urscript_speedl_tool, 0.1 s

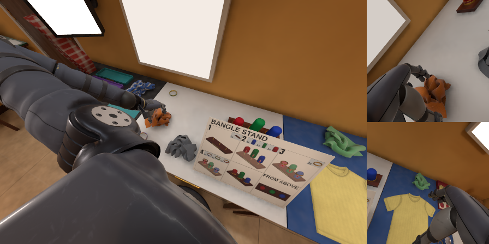R 565 251 5, 0 100 0, 71 0 71, 96, tips 15 -12 123, 21 106 124, 4 106 125, -13 107 122, -28 104 102. L -147 552 425, 0 100 1, -71 1 -71, 81, tips 15 1 124, 24 -94 125, 6 -95 126, -10 -40 66, -21 -40 59. Base. Head 45 55. Camera 1433, 0 82 57, 100 0 0

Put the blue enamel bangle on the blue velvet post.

speedl(in_tool([0.000, 0.000, 0.000, 0.00, 0.00, 0.00]), a=5) # right
rq_move(0) # right
set_thumb([0.000, 0.000, 0.000]) # right
set_index([0.000, 0.000, 0.000]) # right
set_middle([0.000, 0.000, 0.000]) # right
set_ring([0.000, 0.000, 0.000]) # right
set_little([0.000, 0.000, 0.000]) # right
speedl(in_tool([-0.022, 0.165, 0.041, 0.01, 0.01, -0.12]), a=5) # left
rq_move(41) # left
set_thumb([0.000, 0.000, 0.000]) # left
set_index([0.000, 0.000, 0.000]) # left
set_middle([0.000, 0.000, 0.000]) # left
set_ring([0.000, 0.000, 0.000]) # left
set_little([0.000, 0.000, 0.000]) # left
set_base([0.000, 0.000, 0.00])
set_head([0.00, 0.00])
